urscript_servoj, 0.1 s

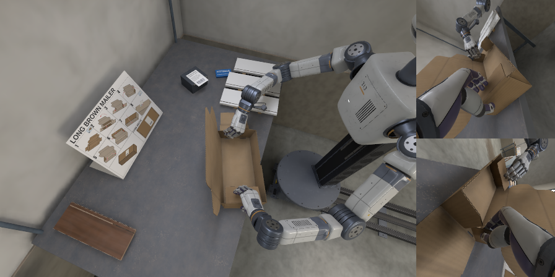R joints 47 28 -48 93 57 -60 -51, 623 -65 54, 52 -4 -86, 7 100 0, 0, tips 14 40 124, 17 53 125, 3 52 126, -12 51 122, -28 50 109. L joints 42 32 -10 70 84 -93 -94, 620 276 83, 34 -24 -91, 13 97 -21, 44, tips 15 -19 125, 21 -81 126, 5 -74 125, -12 -76 122, -28 -77 110. Torso joints 651. Base. Camera 779 491 982, -4 -50 -86, -100 9 0
servoj([0.8154, 0.4884, -0.8436, 1.6297, 0.9918, -1.0454, -0.8969]) # right
rq_move(255) # right
set_thumb([0.014, 0.040, 0.124]) # right
set_index([0.017, 0.053, 0.125]) # right
set_middle([0.003, 0.052, 0.126]) # right
set_ring([-0.012, 0.051, 0.122]) # right
set_little([-0.028, 0.050, 0.109]) # right
servoj([0.7330, 0.5547, -0.1747, 1.2191, 1.4688, -1.6282, -1.6426]) # left
rq_move(138) # left
set_thumb([0.015, -0.019, 0.125]) # left
set_index([0.021, -0.081, 0.126]) # left
set_middle([0.005, -0.074, 0.125]) # left
set_ring([-0.012, -0.076, 0.122]) # left
set_little([-0.028, -0.077, 0.110]) # left
set_torso([0.651])
set_base([0.000, 0.000, 0.0000])

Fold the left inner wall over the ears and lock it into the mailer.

servoj([0.7570, 0.5054, -0.8562, 1.6819, 0.8945, -0.9665, -0.8900]) # right
set_thumb([0.019, 0.069, 0.109]) # right
set_index([0.019, 0.037, 0.118]) # right
set_middle([0.005, 0.041, 0.120]) # right
set_ring([-0.012, 0.045, 0.120]) # right
set_little([-0.027, 0.048, 0.108]) # right
servoj([0.7364, 0.5530, -0.2022, 1.1796, 1.4263, -1.6206, -1.6684]) # left
rq_move(181) # left
set_thumb([0.015, -0.018, 0.125]) # left
set_index([0.022, -0.054, 0.120]) # left
set_middle([0.005, -0.073, 0.126]) # left
set_torso([0.649])
set_base([0.000, 0.000, -0.0002])
